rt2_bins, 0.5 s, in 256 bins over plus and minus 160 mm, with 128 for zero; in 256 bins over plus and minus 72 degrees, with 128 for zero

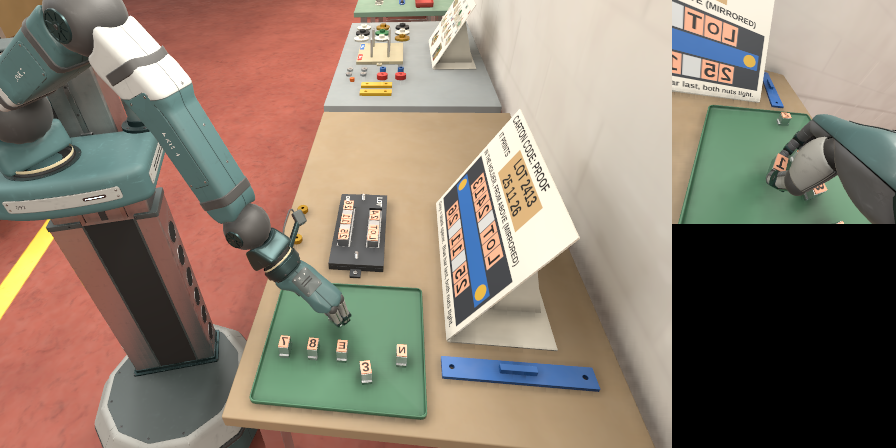R 386 520 45, -17 25 -95, 84 55 0, 10, tips 16 30 125, 15 66 125, 6 44 71. Base. Camera 885 461 671, -77 11 -63, 18 98 -5

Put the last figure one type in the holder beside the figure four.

0 62 162 148 127 127 144 255 127 128 128 128 128 128 128 128 128 128 128 128
